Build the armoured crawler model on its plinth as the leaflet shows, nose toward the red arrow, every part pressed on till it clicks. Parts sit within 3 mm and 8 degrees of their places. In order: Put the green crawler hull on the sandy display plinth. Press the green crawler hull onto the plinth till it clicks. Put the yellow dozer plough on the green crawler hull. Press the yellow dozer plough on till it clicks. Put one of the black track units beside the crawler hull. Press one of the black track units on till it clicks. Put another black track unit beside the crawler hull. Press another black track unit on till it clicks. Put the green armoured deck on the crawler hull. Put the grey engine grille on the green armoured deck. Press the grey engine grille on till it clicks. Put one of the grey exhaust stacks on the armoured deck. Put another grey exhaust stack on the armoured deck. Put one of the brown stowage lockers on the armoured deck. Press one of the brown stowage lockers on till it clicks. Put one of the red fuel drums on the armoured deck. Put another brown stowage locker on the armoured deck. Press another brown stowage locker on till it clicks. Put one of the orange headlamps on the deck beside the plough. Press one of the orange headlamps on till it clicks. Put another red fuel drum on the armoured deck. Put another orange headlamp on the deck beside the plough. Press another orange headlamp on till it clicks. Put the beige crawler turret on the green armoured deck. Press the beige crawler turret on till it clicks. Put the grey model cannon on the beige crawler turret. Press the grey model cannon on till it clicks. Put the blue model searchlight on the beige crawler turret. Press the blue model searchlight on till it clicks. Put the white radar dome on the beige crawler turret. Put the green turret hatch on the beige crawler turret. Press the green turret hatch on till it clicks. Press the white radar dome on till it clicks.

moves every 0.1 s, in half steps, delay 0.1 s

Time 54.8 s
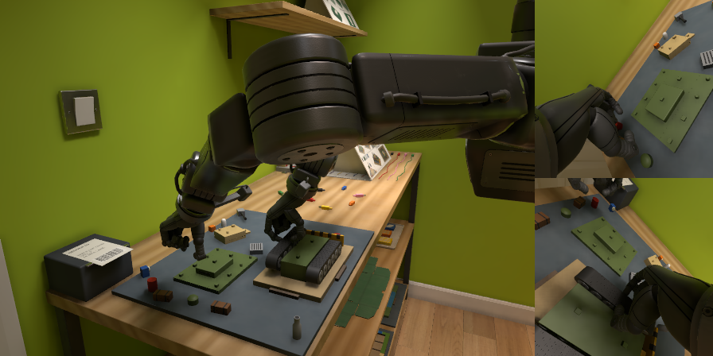C516 R507590431519598491413521544011t515522591i515554592m505537553r491536547l482535543e555511486 L460585408500600500568500427019t514483591i514438592m505464562r492466556l482467550e507509330

hold
R504502501494500502500
R507506502489500504500
R507508502
R505508503
R503508501
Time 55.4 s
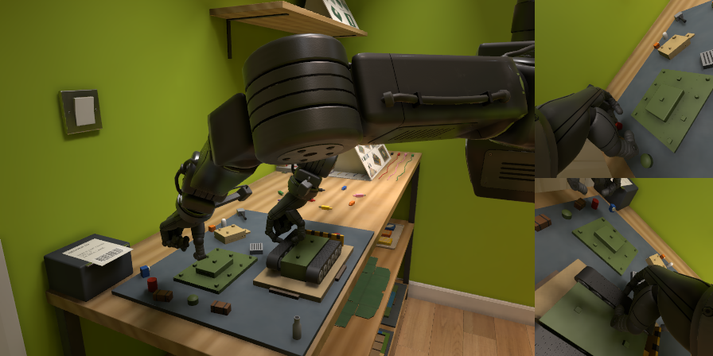C516 R508591431517598486413522543011t515522591i515554592m505537553r491536547l482535543e556512488 L460585408500600500568500427019t514483591i514438592m505464562r492466556l482467550e507509330

R502508499
hold
hold
Rt500508496
hold
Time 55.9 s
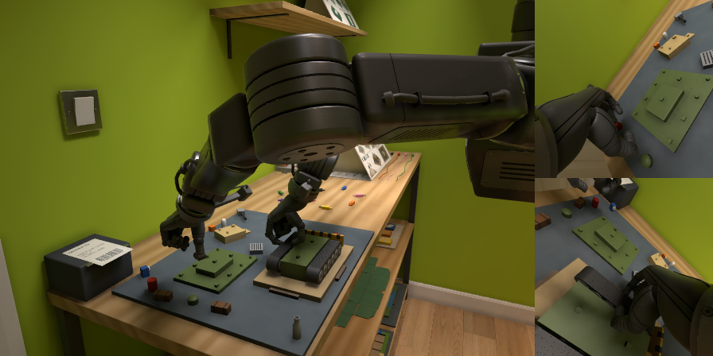C516 R508592431517597486413522543011t515522591i515554592m505537553r491536547l482535543e556513488 L460585408500600500568500427019t514483591i514438592m505464562r492466556l482467550e507509330

hold
R503500501t500504498i501495498
R504502501t501500500i500499500
Rt500499500i500501500
Rt500498500i500502500
